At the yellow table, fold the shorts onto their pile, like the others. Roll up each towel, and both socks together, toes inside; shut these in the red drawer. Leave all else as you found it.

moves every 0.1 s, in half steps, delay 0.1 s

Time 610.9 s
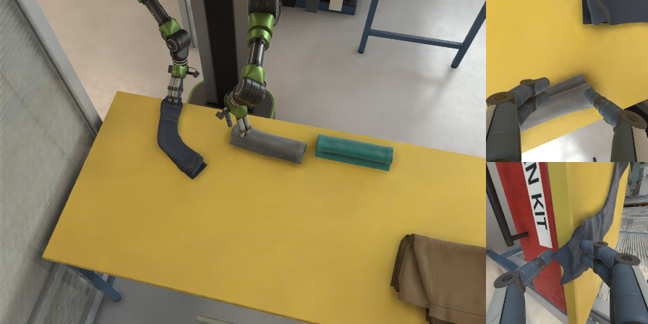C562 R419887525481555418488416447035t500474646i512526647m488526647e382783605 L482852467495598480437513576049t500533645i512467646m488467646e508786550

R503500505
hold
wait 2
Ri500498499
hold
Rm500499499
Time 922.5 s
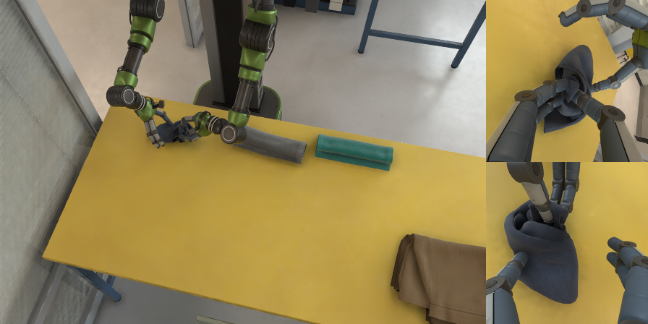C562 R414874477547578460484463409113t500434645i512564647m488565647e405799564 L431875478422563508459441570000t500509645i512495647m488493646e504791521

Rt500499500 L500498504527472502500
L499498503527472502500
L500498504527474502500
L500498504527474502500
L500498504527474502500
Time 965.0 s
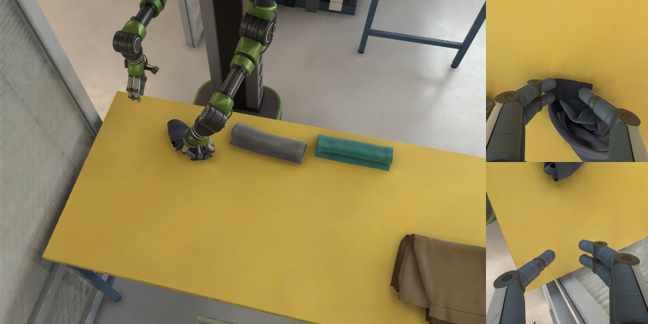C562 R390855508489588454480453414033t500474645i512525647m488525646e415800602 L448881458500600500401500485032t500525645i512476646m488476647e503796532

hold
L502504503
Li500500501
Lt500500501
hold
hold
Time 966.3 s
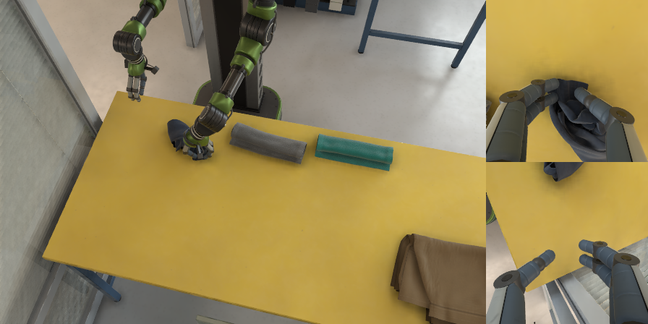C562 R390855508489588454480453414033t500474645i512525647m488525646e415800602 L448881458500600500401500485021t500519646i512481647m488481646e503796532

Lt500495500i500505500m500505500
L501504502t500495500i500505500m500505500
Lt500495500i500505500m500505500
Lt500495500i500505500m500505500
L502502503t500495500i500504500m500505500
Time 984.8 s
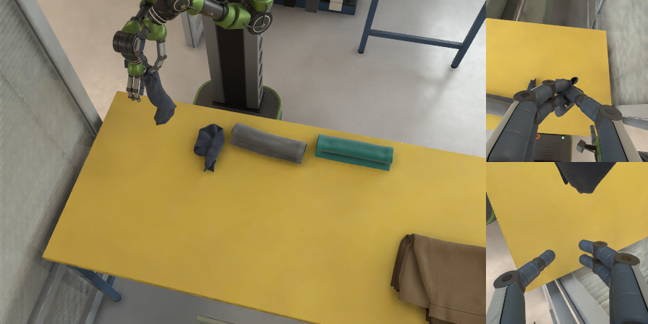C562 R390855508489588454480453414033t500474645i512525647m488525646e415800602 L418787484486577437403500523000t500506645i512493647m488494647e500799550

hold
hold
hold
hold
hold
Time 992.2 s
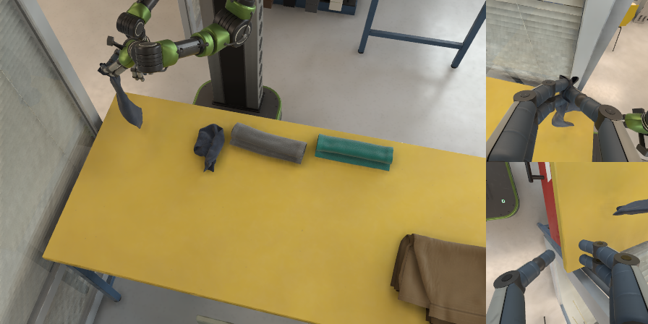C562 R389862538490591459479457412033t500474645i512525647m488525646e429793623 L384790488422562507509500600000t500506645i512493647m488494647e482786524

hold
hold
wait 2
L505502504
L507504507
L509510511500498500500
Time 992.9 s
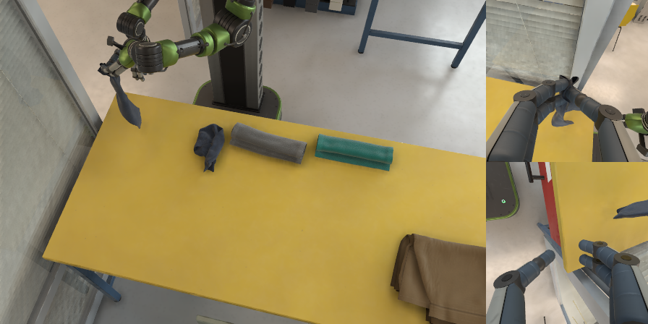C562 R389862538490591459479457412033t500474645i512525647m488525646e429793623 L384790488422562507509500600000t500506645i512493647m488494647e483786524

L512514511
L516518514501496502500
L520522516
L522526517501496502500
L525530517500496500500
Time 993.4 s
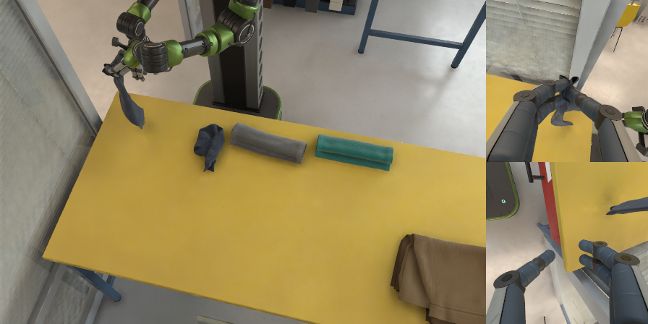C562 R389862538490591459479457412033t500474645i512525647m488525646e429793623 L386794490421561506507500600000t500506645i512493647m488494647e485789527

L528530518500494500500
L530530517500494500500
L531530516500494500500
L532530513500494500500
L532530513499492498500
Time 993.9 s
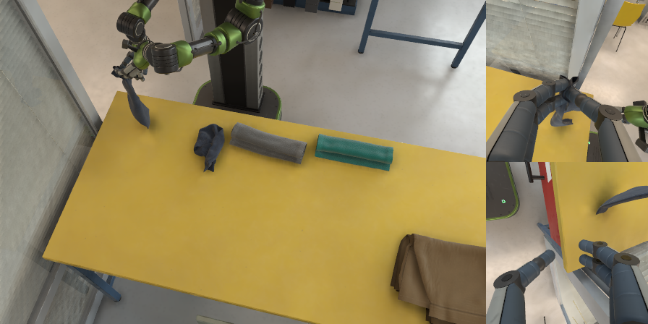C562 R389862538490591459479457412033t500474645i512525647m488525646e429793623 L392801493421561502502500600000t500506645i512493647m488494647e493794534

L534530512499492498500
L535528511499492498500
L536528512501492497500
L538528511501492497500
L537528510501490497500
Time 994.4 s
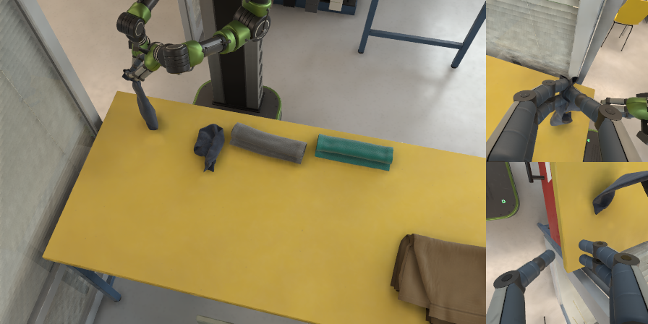C562 R389862538490591459479457412033t500474645i512525647m488524646e428793623 L399807495422563498497500600000t500506645i512493647m488494647e498797539

L537530510499490498500
L535530511499490498500
L535528511499490498500
L535528511501490497500
L534530512501488497500
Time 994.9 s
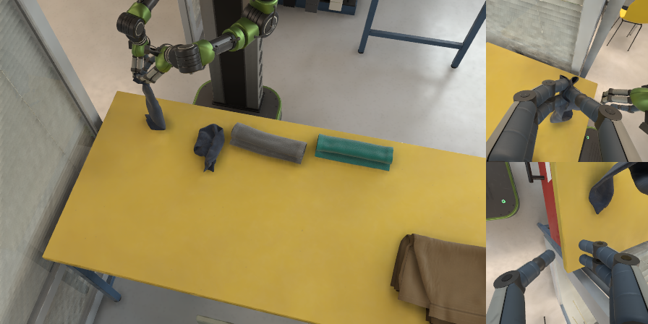C562 R389862538490591459479457412033t500474645i512525647m488525646e428793622 L407814497424564492489500599000t500506645i512493647m488494647e506800547

L534530512501488497500
L535530514501488497500
L535528514501486497500
L535528514501486497500
L534530512501484497500
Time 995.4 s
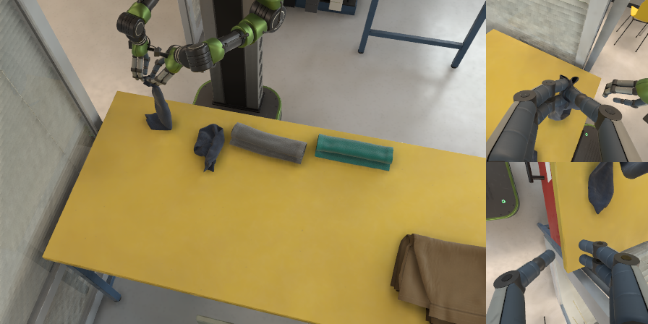C562 R389862538490591459479457412033t500474645i512525647m488525646e428793622 L413820499426565486481500598000t500506645i512493647m488494647e512801553

L534530512501484497500
L532530513501484497500
L532530513501482497500
L532530513501482497500
L533530515501482497500
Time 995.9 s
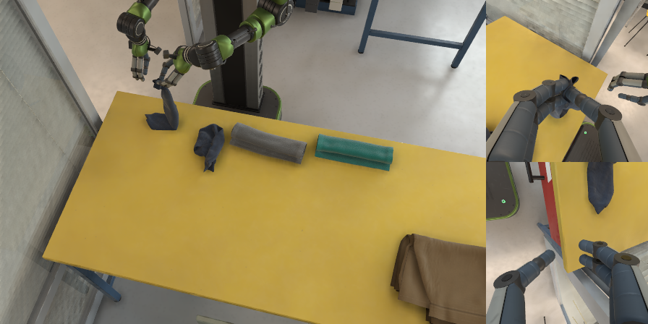C562 R389862538490591459479457412033t500474645i512525647m488525646e428793622 L420827502430567477468500595000t500506645i512493647m488494647e520802563

L532528513501482497500
L531528511501482497500
L528526511501482497500
L525522510501484497500
L520518509499488498500
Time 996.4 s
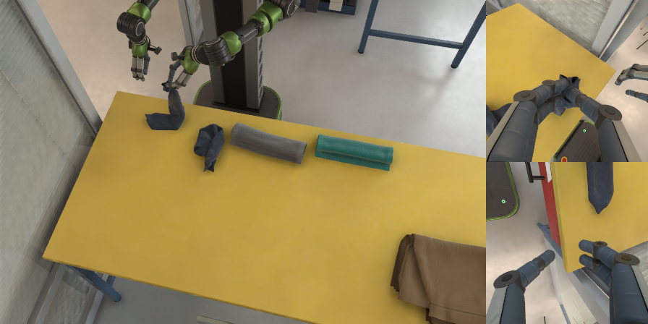C562 R389862538490590459479457412033t500474645i512525647m488525646e428793622 L426832504434569469457500590000t500506645i512493647m488494647e525801569

L516514506499490498500
L510510505500492500500
L507506503
hold
hold
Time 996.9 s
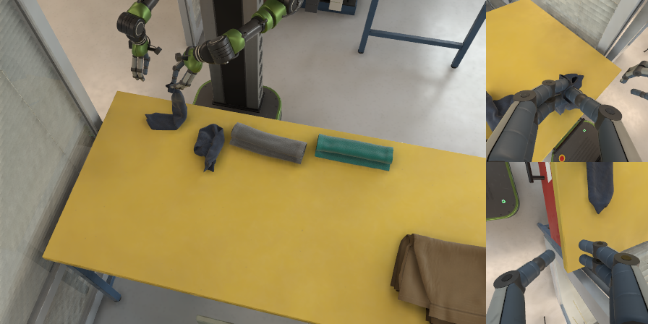C562 R389862538490590459479457412033t500474645i512525647m488525646e428793622 L428835505437569465452500588000t500506645i512493647m488494647e529800573

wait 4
L500500500
hold
hold
hold
L502498499502498499500
L504498495501496497500
L505498490501492497500
L506500487501490497500
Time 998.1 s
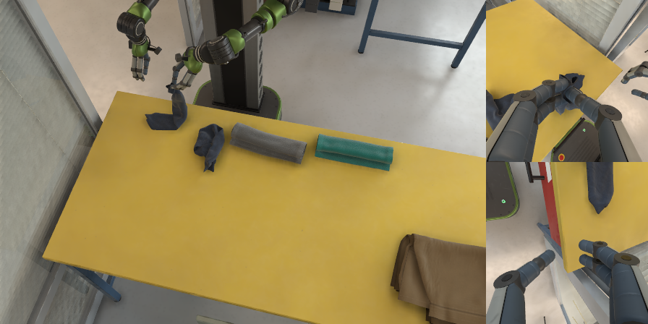C562 R389862538490590459479457412033t500474645i512525647m488525646e428793622 L429835504438570464450500587000t500506645i512493647m488494647e529800573

L508500483502486499500
L509498480502484499500
L509498477501482497500
L507498474501480497500
L505500471502478496500
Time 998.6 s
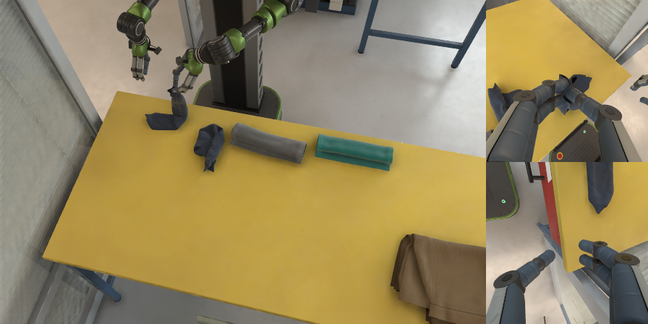C562 R389862538490590459479457412033t500474645i512525647m488525646e428793622 L430835500443571459442500581000t500506645i512493647m488494647e529800573

L504498469502476496500
L501498468502476496500
L500498469502476496500
L497500469502476496500
L495500470502476499500
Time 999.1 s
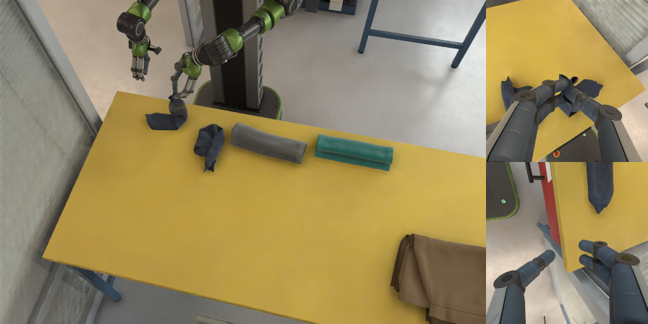C562 R389862538490590459479457412033t500474645i512525647m488525646e428793623 L431835493452573451429500570000t500506645i512493647m488494647e528801572

L494500468502476499500
L493498467502476499500
L490498466501476497500
L487498468502476499500
L481500467502476499500
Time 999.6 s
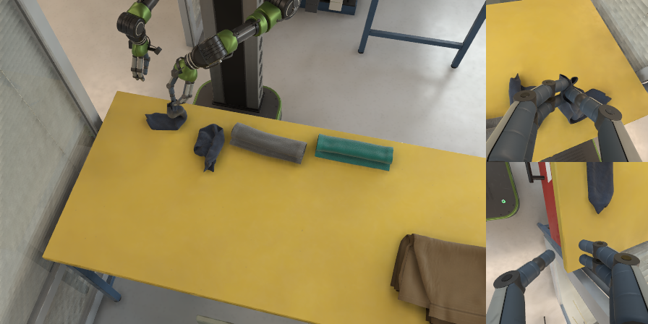C562 R389862538490590459479457412033t500474645i512525647m488525646e428793623 L430835485464575444417500555000t500506645i512493647m488494647e524801567

L477500467502474499500
L472500468502474499500
L470500467502474499500
L467500467502476499500
L464500469502476499500
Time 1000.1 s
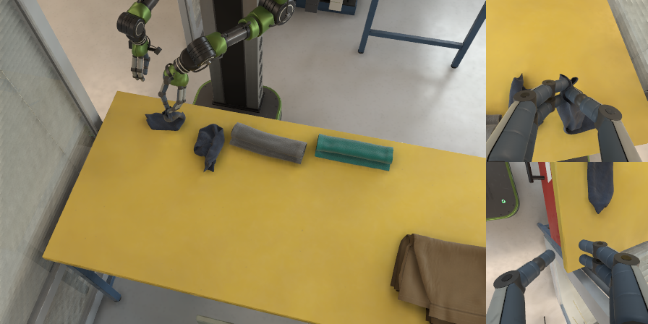C562 R389862538490590459479457412033t500474645i512525647m488525646e428793623 L425835478474576440409500540000t500506645i512493647m488494647e520802563

L463500471502476499500
L463500476502478499500
L464502478502480499500
L462500481500482500500
L459500481501484502500
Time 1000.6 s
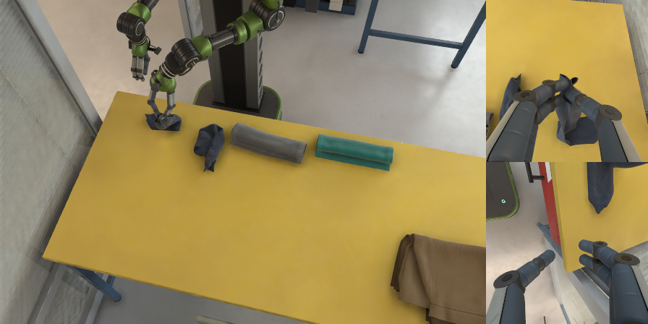C562 R389862538490591459479457412033t500474645i512525647m488525646e428793623 L417836472485577438403501525000t500506645i512493647m488494647e511801556

L456498483503484501500
L454500487503486501500
L450498489502486499500
L450500492502486499500
L450500496503488501500
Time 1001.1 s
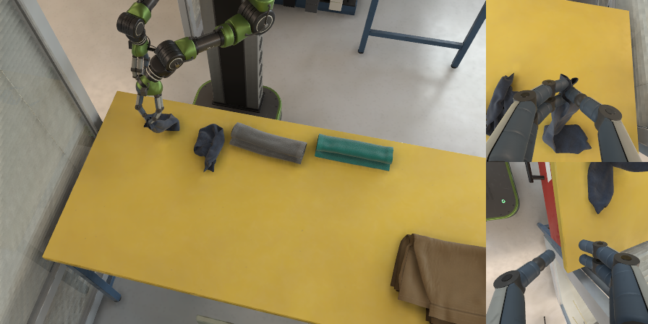C562 R389862538490591459479457412033t500474645i512525647m488525646e428793623 L408836468492578438401501514000t500506645i512493647m488494647e502799550

L453500501503488501500
L456500505504490500500
L457500506504490500500
L456502509503492501500
L460502509503494501500
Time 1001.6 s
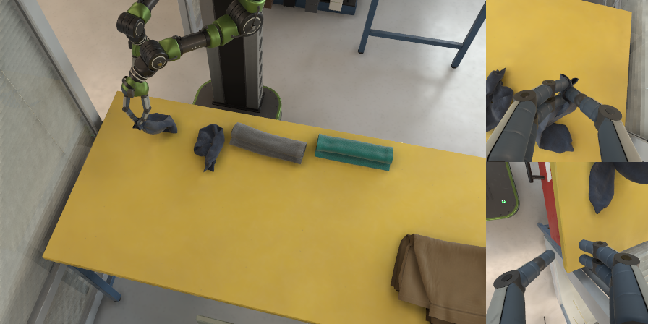C562 R389862538490591459479457412033t500474645i512525647m488524646e428793623 L398837468497580439400501506000t500506645i512493647m488494647e492796545

L464502511503494501500
L470502509
L477502508503496501500
L480500506
L486500504
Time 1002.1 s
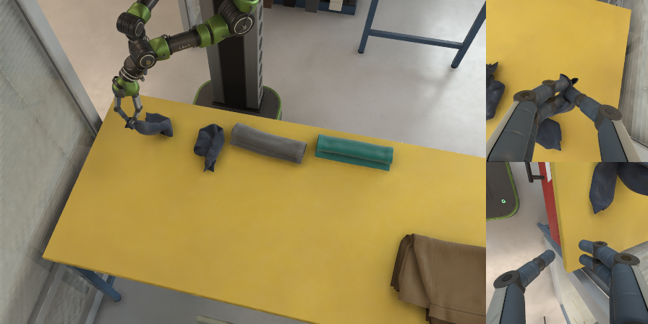C562 R389862538490591459479457412033t500474645i512525647m488525646e428793623 L391837469499581441400501502000t500506645i512493647m488494647e485794543

L493500504
hold
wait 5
L504496502
hold
hold
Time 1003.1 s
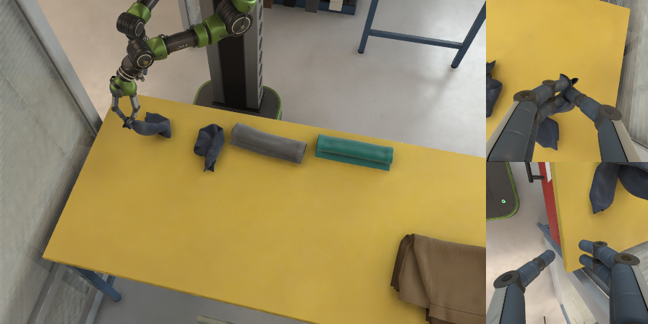C562 R389862538490591459479458412033t500474645i512525647m488525646e428793622 L389838470499581441400500502000t500506645i512493647m488494647e483793543

hold
L506500498
L511500498500498500500
L516500495
L519500493500496500500
L524502489
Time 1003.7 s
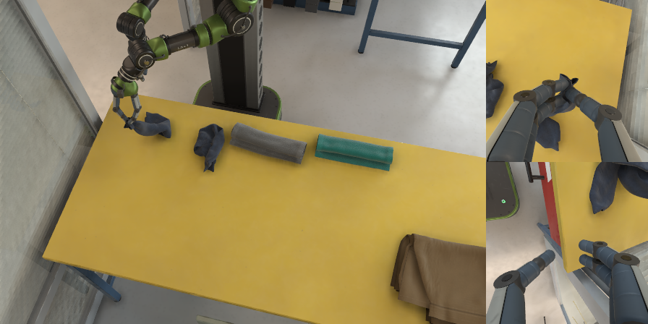C562 R389862538490591459479458412033t500474645i512525647m488525646e428793622 L391838469500581441400500501000t500506645i512493647m488494647e484793543

L527504487502496499500
L533506484503496501500
L535508480503494501500
L538510478503494501500
L540510477503494501500
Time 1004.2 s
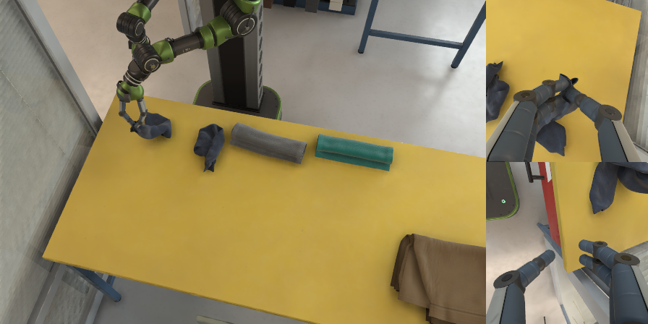C562 R389862538490591459479457412033t500474645i512525647m488525646e428793622 L396839466501582442400500498000t500506645i512493647m488494647e487794543

L541512474502494499500
L541514474500492500500
L538514474500492500500
L538516474503492501500
L535516473503492501500
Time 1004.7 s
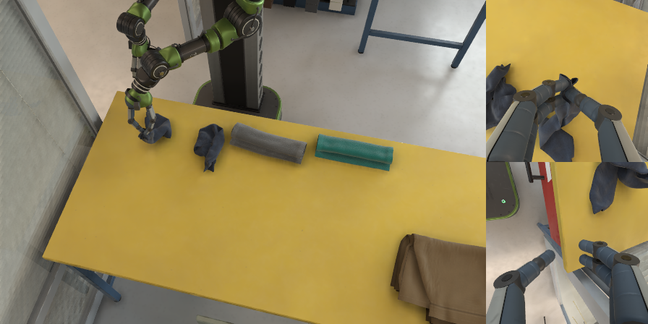C562 R389862538490591459479457412033t500474645i512525647m488525646e428793622 L404842460504582444400500493000t500506645i512493647m488494647e490795542

L535518473503492501500
L532518472503494501500
L532520472503494501500
L531522471503492501500
L529524472503492501500
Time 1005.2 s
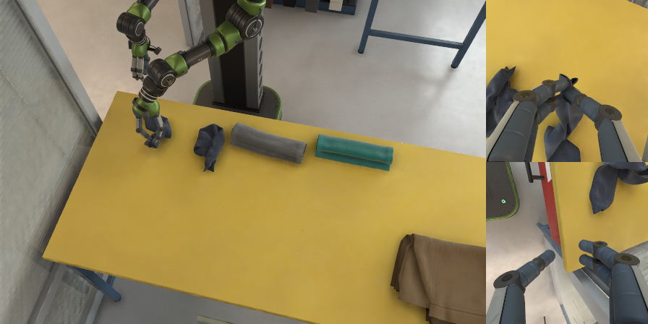C562 R389862538490591459479457412033t500474645i512525647m488525646e428793622 L412847454507584446401500488000t500506645i512493647m488494647e492795540

L528526470503492501500
L528528470503492501500
L527530468503492501500
L526530470503492501500
L526530470506492501500
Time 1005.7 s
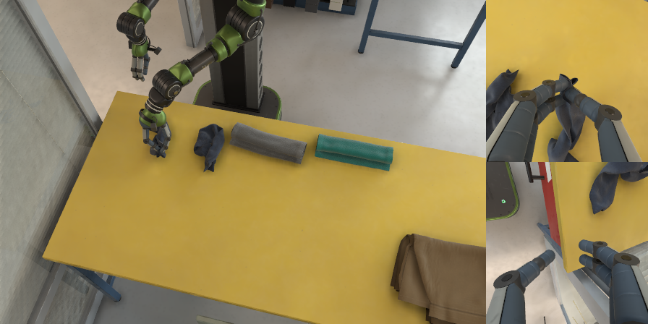C562 R389862538490591459479457412033t500474645i512525647m488525646e429793623 L417853447510585449402500482000t500506645i512493647m488494647e492795537

L524530471506492501500
L524528471506492501500
L524528471503492501500
L522530472503494501500
L522530472504494502500
